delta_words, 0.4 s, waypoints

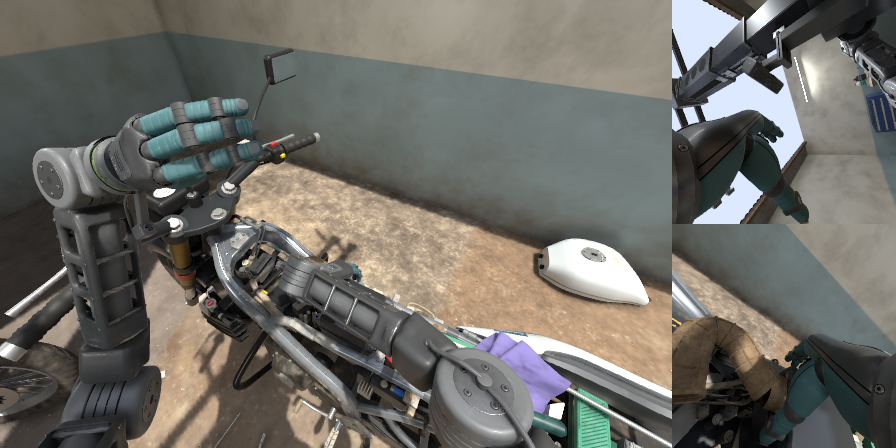R 8 641 397, 13 99 -1, 67 -8 74, 96, tips 15 -11 123, 21 106 124, 4 104 126, -12 104 122. L -93 135 250, 93 -2 36, -29 55 78, 96, tips 15 13 123, 21 -106 124, 4 -106 125, -13 -107 122. Base. Camera 1423, 0 70 72, 100 0 0

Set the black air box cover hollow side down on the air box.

R up 76 away 1t500498500i500500500m500502500r500503500 L right 1 away 1 tipaway 0 close 1t500500500i500500500m500500500r500500500 B500500500
